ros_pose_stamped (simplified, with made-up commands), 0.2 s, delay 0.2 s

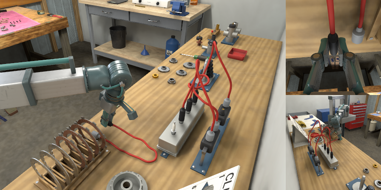R 492 -478 900, 2 30 -95, -98 20 4, 15. Base. Camera -3 -822 1438, 76 30 -58, 37 -93 0
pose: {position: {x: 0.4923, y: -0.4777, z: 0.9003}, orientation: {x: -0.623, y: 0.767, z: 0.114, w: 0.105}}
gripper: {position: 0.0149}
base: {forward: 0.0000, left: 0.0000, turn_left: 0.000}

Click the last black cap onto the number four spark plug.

pose: {position: {x: 0.5067, y: -0.4836, z: 0.9631}, orientation: {x: -0.574, y: 0.817, z: 0.045, w: -0.044}}
gripper: {position: 0.0000}
base: {forward: 0.0001, left: 0.0000, turn_left: 0.000}
